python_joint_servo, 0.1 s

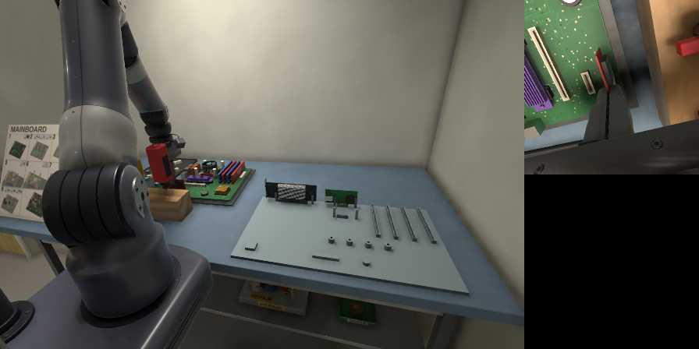R joints -26 39 92 -1 49 115, 455 189 76, 0 -1 -100, -100 -3 0, 1. Torso joints 539. Base. Camera -183 -334 424, 86 28 -42, 27 -96 -7
arm.servo_j([-0.449, 0.684, 1.614, -0.012, 0.848, 2.001])
arm.gripper.move(0.001)
torso.move(0.539)
base.move(0.000, 0.000, 0.000)

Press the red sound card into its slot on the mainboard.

arm.servo_j([-0.448, 0.681, 1.617, -0.012, 0.848, 2.000])
arm.gripper.move(0.000)
